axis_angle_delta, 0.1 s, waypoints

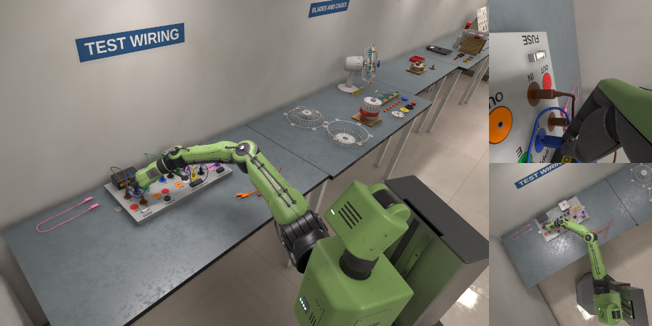R 482 -717 72, 49 -55 -68, 78 62 6, 0, tips 13 39 124, 16 52 126, 7 43 69, -10 40 61. Base. Camera 464 313 957, -31 -73 -61, -94 32 9

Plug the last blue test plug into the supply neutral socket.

position: -0.3 0.0 -0.7; rotation: 0.25 0.05 -0.97 1.5; thumb: 0.4 1.6 -0.5; index: 0.3 -1.6 -0.6; middle: 0.0 0.0 -0.3; ring: 0.0 0.1 -0.3
base: 0.1 0.0 0.0
